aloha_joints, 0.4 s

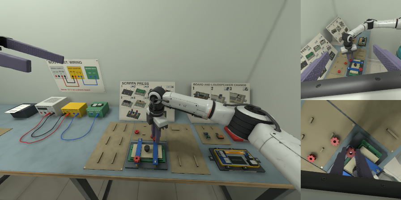R joints 84 20 -83 76 -97 93 126, 533 -90 63, 0 0 -100, -94 -33 0, 26. L joints 93 58 -46 78 -42 91 -37, 463 217 471, 12 -92 -38, -99 -14 3, 128. Torso joints 362. Base. Camera 161 -12 505, 87 -12 -48, -13 -99 0
[1.625, 1.011, -0.799, 1.369, -0.741, 1.586, -0.648, 1.00, 1.470, 0.344, -1.451, 1.326, -1.685, 1.628, 2.207, 0.21, 0.362, 0.000, 0.000, 0.000]

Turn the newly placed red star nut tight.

[1.625, 1.012, -0.798, 1.370, -0.740, 1.585, -0.648, 1.00, 1.457, 0.343, -1.429, 1.327, -1.702, 1.643, 2.843, 0.32, 0.362, 0.000, 0.000, 0.000]
